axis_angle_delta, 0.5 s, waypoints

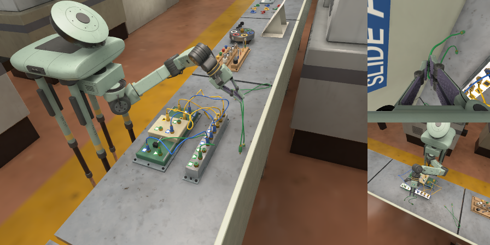R 867 55 291, 68 9 -73, -67 -34 -66, 4. Base. Camera 1083 -825 893, -39 67 -63, 90 43 -9

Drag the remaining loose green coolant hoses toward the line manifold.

position: -2.4 12.6 -15.8; rotation: -0.02 1.00 0.03 27.9; gripper: 0.0
